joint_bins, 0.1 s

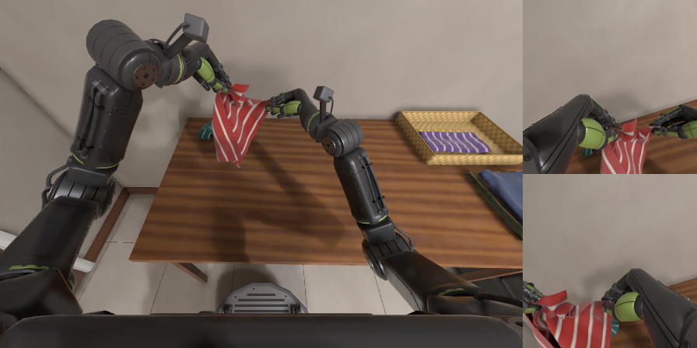R joints 31 15 -22 114 25 -53 74, 569 -26 1060, 37 86 -34, 92 -31 22, 0, tips 15 40 125, 22 51 126, 4 50 126, -12 46 122, -28 49 109. L joints 61 28 -30 116 39 -88 59, 544 90 1130, 33 -45 -83, -94 -6 -35, 0, tips 15 -38 125, 23 -50 126, 4 -49 127, -13 -47 122, -27 -49 109. Torso joints 392. Base. Head 0 52. Camera 98 1 1354, 62 0 -79, 0 -100 0

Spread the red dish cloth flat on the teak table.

139 133 126 130 133 114 124 0 128 128 128 128 128 128 128 128 128 128 128 128 128 128 128 125 129 130 129 129 130 129 0 128 128 128 128 128 128 128 128 128 128 128 128 128 128 128 128 128 128 128 128 128
